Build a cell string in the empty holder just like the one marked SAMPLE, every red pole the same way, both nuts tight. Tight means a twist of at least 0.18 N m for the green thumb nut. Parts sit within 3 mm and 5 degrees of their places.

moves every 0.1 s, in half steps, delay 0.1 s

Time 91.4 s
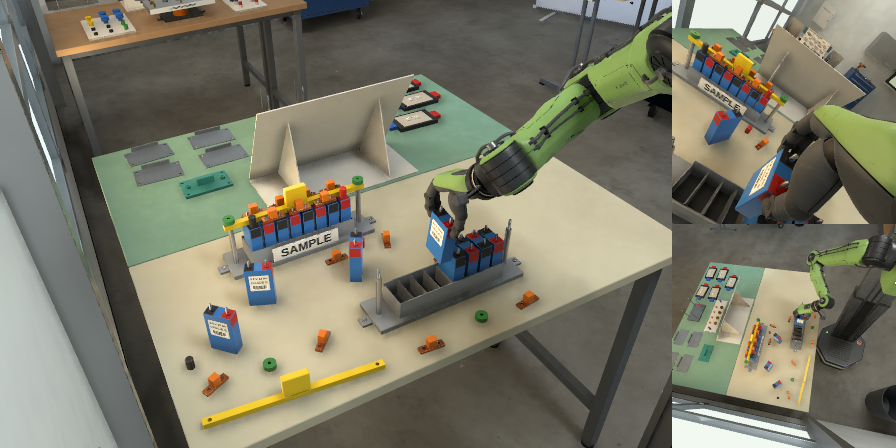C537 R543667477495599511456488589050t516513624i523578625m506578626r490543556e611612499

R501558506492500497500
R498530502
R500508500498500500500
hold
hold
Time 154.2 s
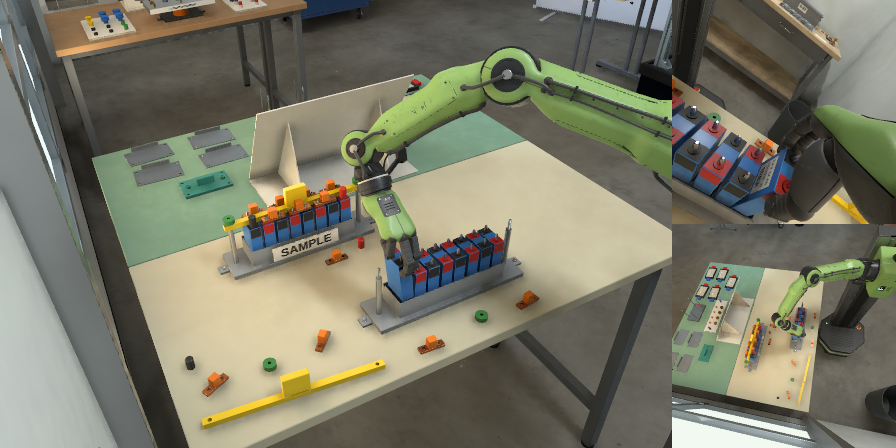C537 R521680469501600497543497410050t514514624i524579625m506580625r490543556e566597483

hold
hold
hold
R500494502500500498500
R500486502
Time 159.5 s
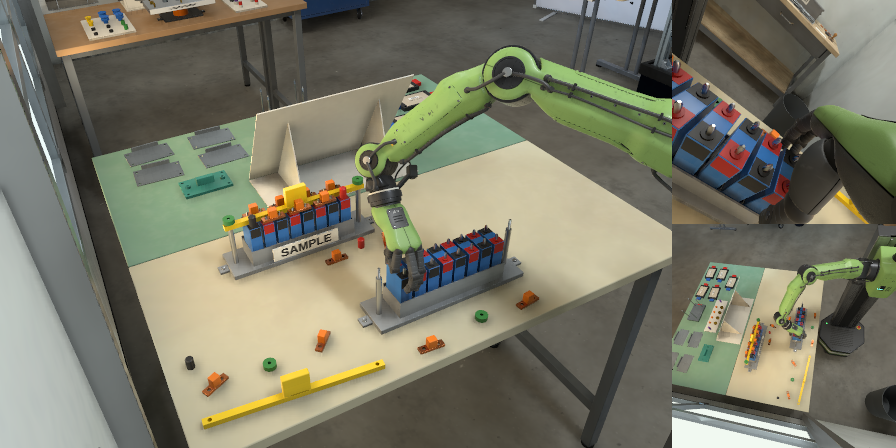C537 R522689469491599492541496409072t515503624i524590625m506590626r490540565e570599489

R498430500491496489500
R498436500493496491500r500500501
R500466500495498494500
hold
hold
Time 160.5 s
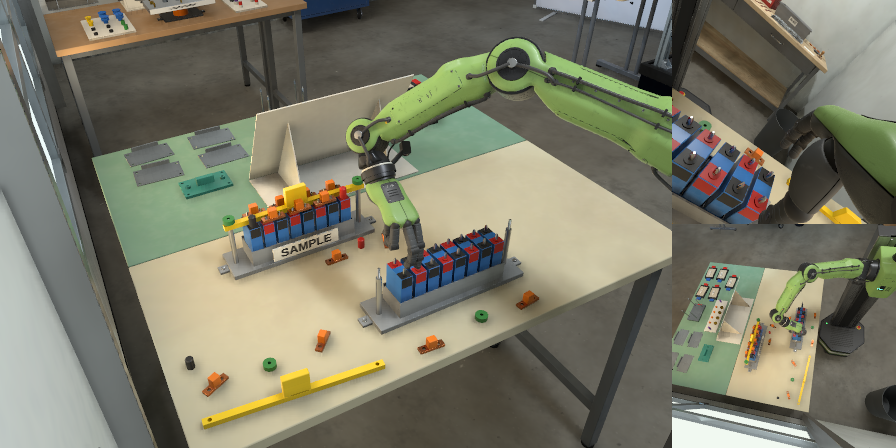C537 R522675469498599486543488410072t515500625i522594626m506580623r490540566e570596488

Rt500489498i494509498m501471460
Rm501488473
hold
Rm501499494
Rm500500496
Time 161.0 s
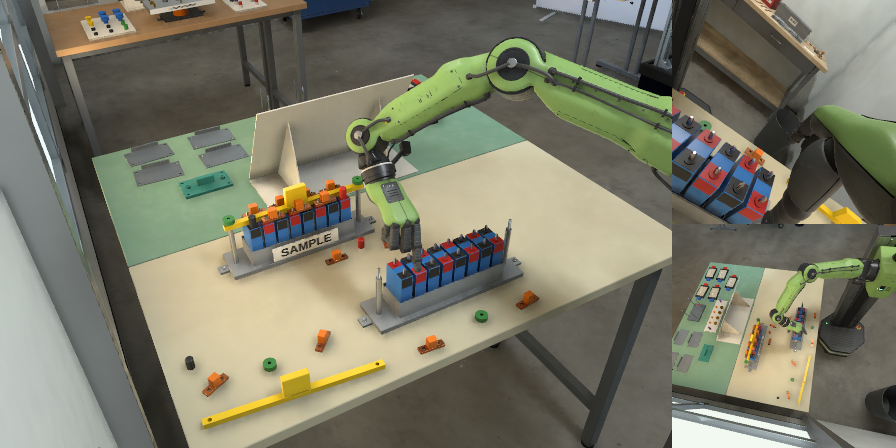C537 R522676469498599486543488410072t515488623i515606624m506543578r490540566e570596488

R500494500t500513502i500492502
R500486500498500498500t500517502i500489502
R497480494500496496500i500488501
R495480484506492495500t500509500i500489500
R495486470510484495500t500509499i500490499
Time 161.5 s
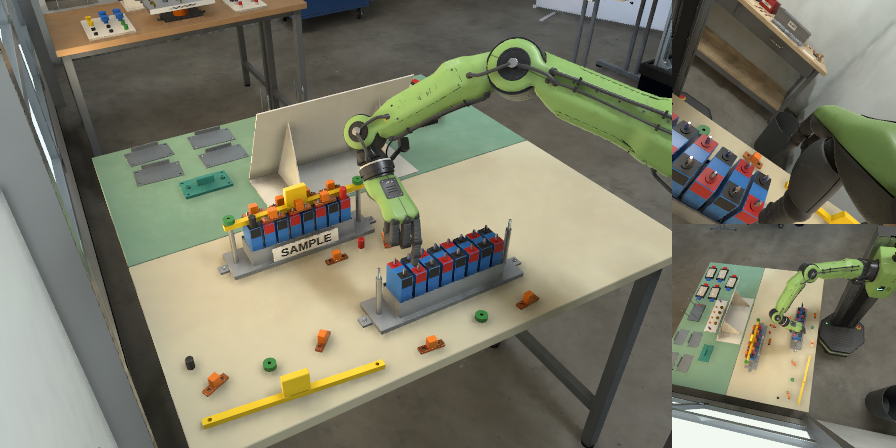C537 R522673468500599486544487411049t515504625i515592626m506543575r490540566e570596488

R500494460512476495500t500510500i500489500
R506500457510476495500t500510500i500488500
R511500465506480495500t500510500i500488500
R512500479502486496500t500508500i500489500
R507498491500492498500t500507500i500495500
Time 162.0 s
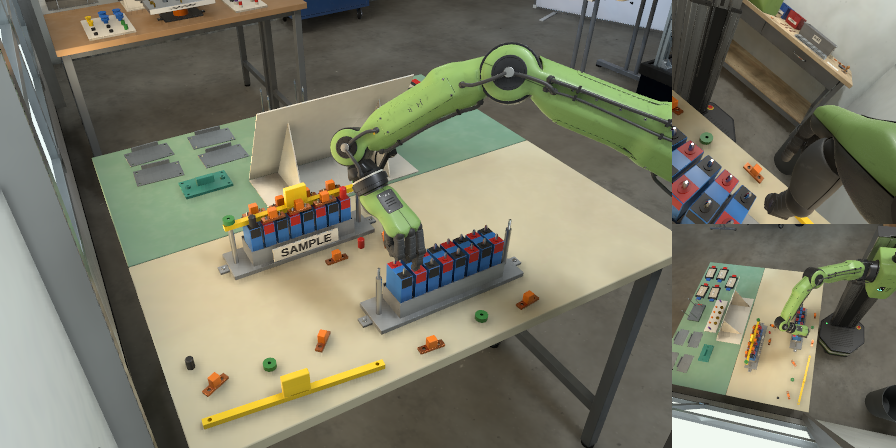C537 R523672459507600494560491420024t515519625i515574625m506543575r490540566e564593477

Rt500503500i499497500
R502500500t501502499i500496499
Rt501509498i501489498m500500498r500501498
R500500500t500504499i500496499m500500499r500500499 B500500496
Rt501508499i501494499m500500498r500500498 B499500484
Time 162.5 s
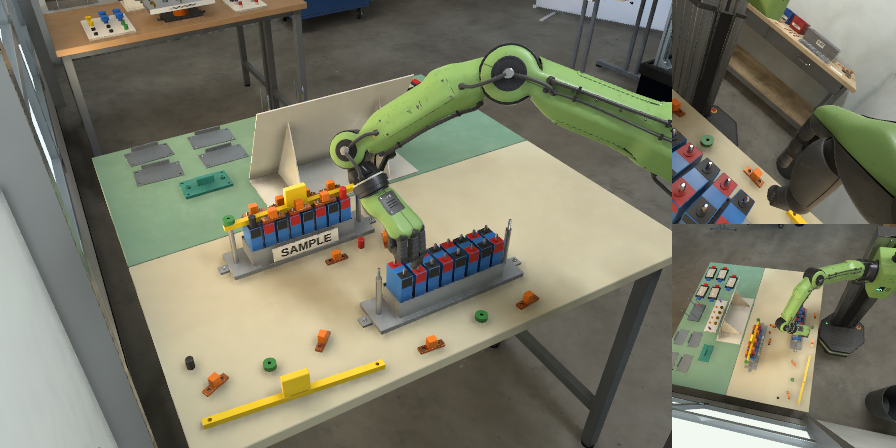C537 R524672458508600494561490421010t516528623i516564624m506543573r490540565e564593475

Rt499496501i499506501m500501501r500500501 B499500466
R502500504 B498500450
R503500506i499505501 B498500439
Rt500498500 B497500434
R502498500500502500500 B497500434
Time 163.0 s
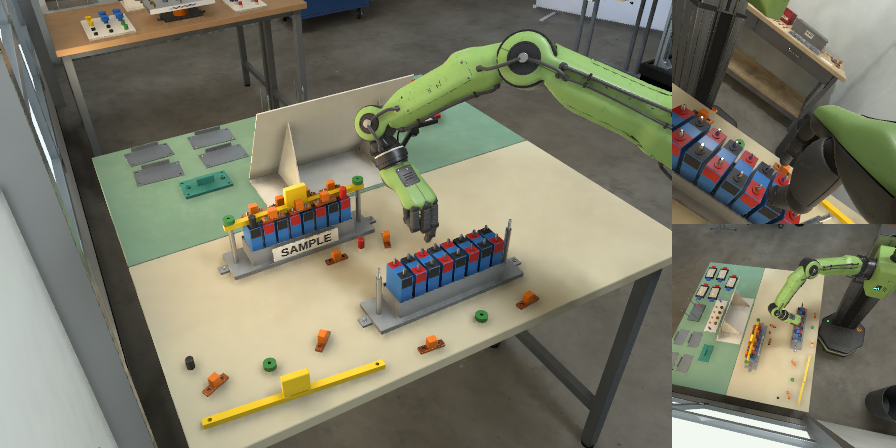C537 R534672482507600493548491413016t515525624i515569625m506544574r490540566e575593490

B498500440
B499500450
R498500498 B499500463
B499500480
R498500496
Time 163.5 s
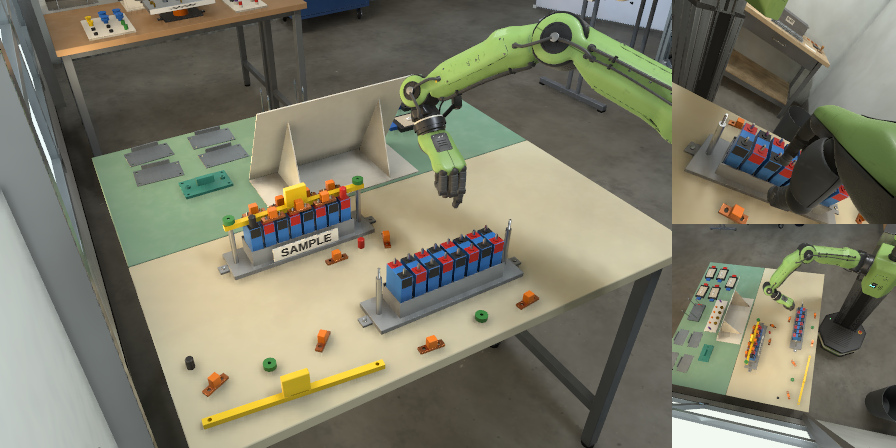C537 R552672507505600491530490405016t515525624i515569625m506544574r490540566e595593508

R498500496500498500500
R498500496
hold
hold
hold
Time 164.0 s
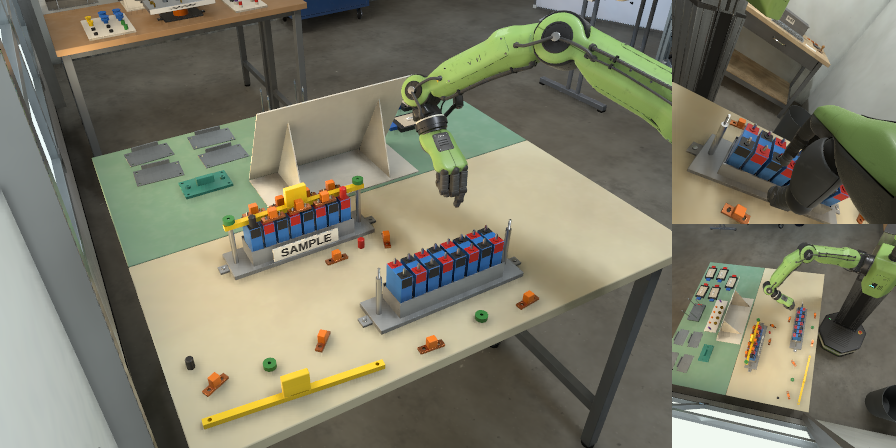C537 R552672507505600492530491405016t515525624i515569625m506544574r490540566e595593509

R500504500
R500518500e500518500
R500536500e500536500
R500548500e500546500
R498554500e498546500
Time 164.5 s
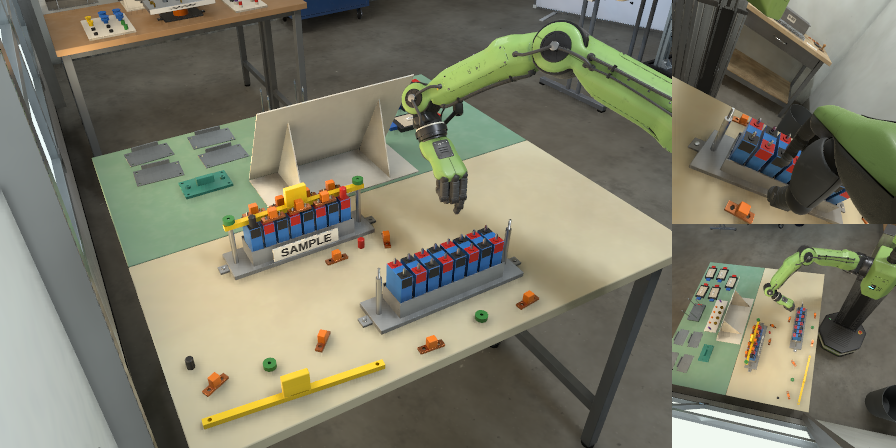C537 R552677507505600492530490405016t515525624i515569625m506544574r490540566e595597509

R498552498e498546500
R498548498e500546500
R498544500e500544500
R500536500e502542500
R500520500e502528500
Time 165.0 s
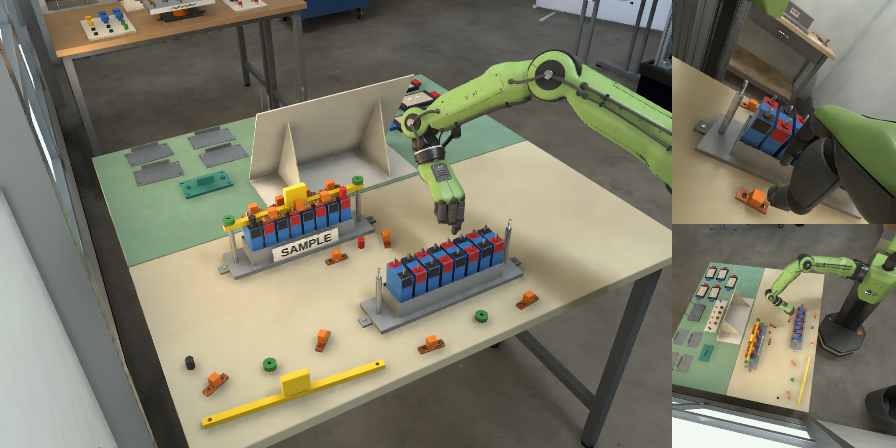C537 R552690507505600492530491405016t515525624i515569625m506544574r490540566e595609509

hold
hold
hold
hold
R500506500
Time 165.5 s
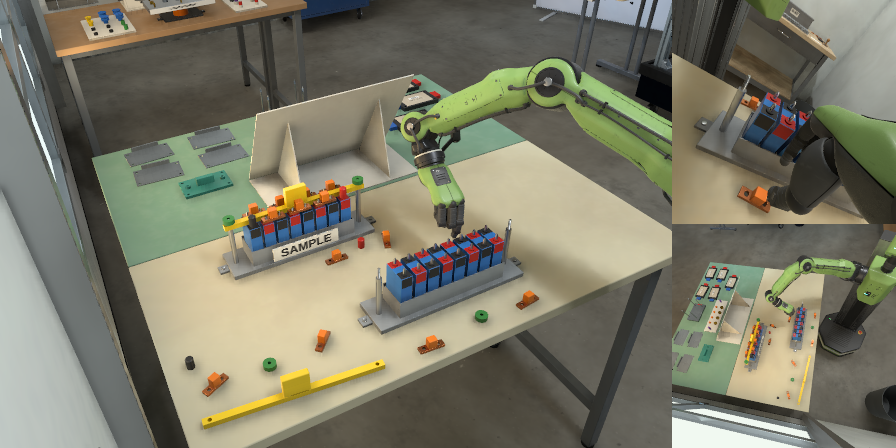C537 R552692507505600492530490405016t515525624i515569625m506544574r490540566e595613509

R498530498504498504500
R498556496509498505500
R497562494509498505500
R500556496509498505500
R500542498507500505500
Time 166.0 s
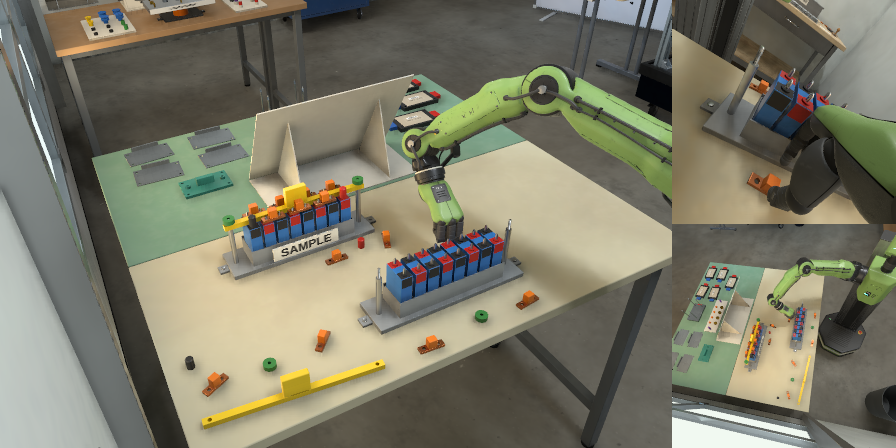C537 R551703506502600497532496405016t515525624i515569625m506544574r490540566e594616508

R500530500506500503500
R500514500
hold
R500500498
hold
Rt500504500i500496500
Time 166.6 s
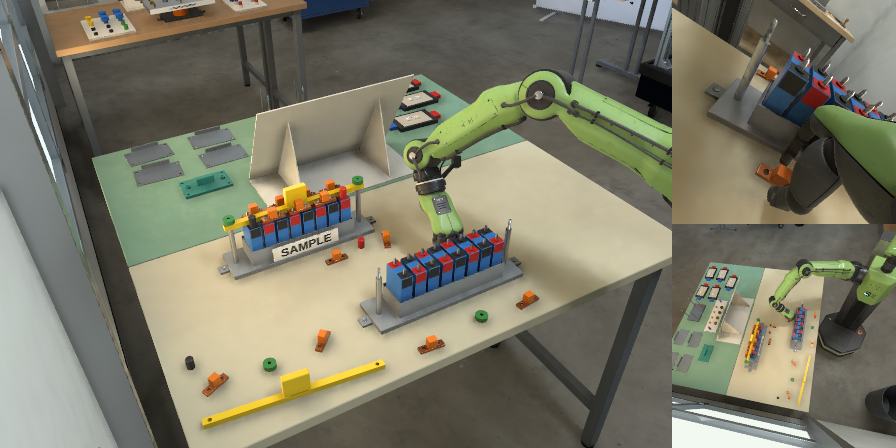C537 R551708506500600500532500405016t515525624i515569625m506544574r490540566e592617508

Ri500495500
Rt500504500i500495500
Rt500504500i500495500
Ri500495500
Rt500503500i500495500
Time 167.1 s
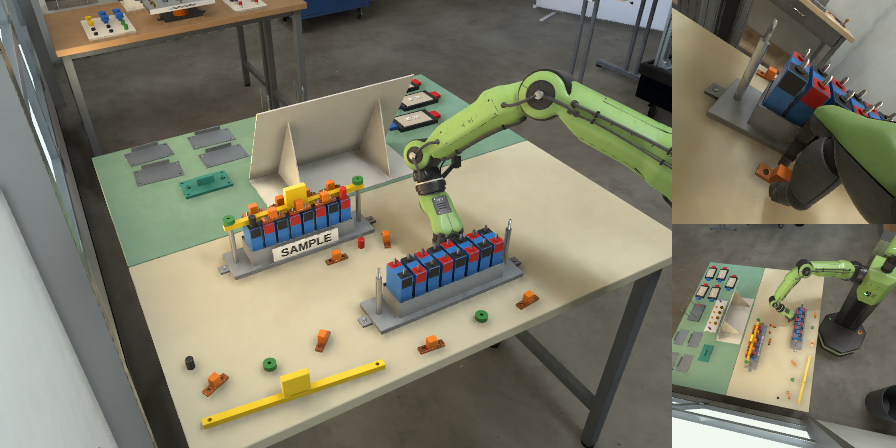C537 R551708506500600500532500405007t515531624i515562626m506544574r490540566e592617508

Rt500503500i501494500
Rt500501500i500499499
Rt500505499i501493498m500500499r500500499
Rt501512496i502488495m500500497r500500497
Rt502517494i503483494
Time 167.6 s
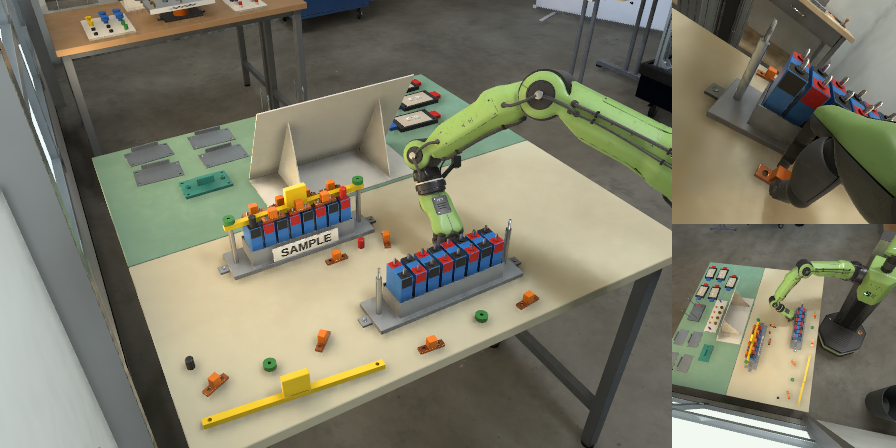C537 R551708506500600500532500405004t515532624i516558625m506544574r490540565e592617508

Rm500500497r500500497
Rt502517495m500500497r500500497
R500494500m500500497
R500484500498500498500m500500497r500500497
R498466502496500496500
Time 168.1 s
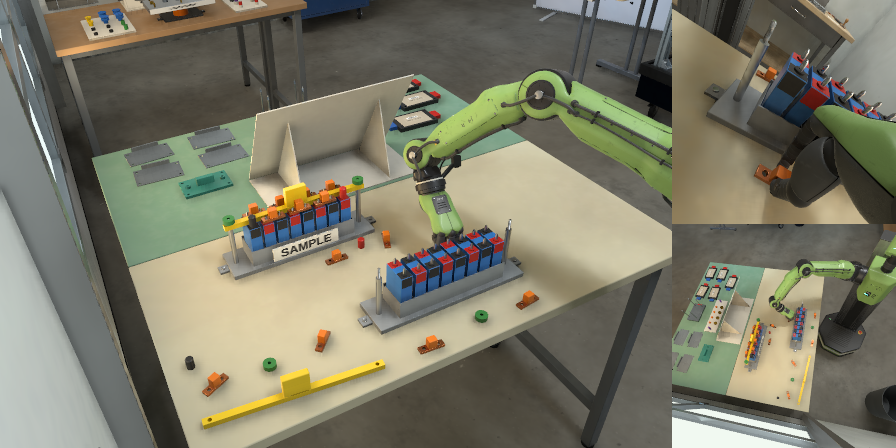C537 R551707506500600500532500405003t515533624i516558625m506544569r490540561e592617508

R498456502494500497500m500500497r500501497
R500468502
Rm500500497r500501498
hold
Rm500501497r500501499
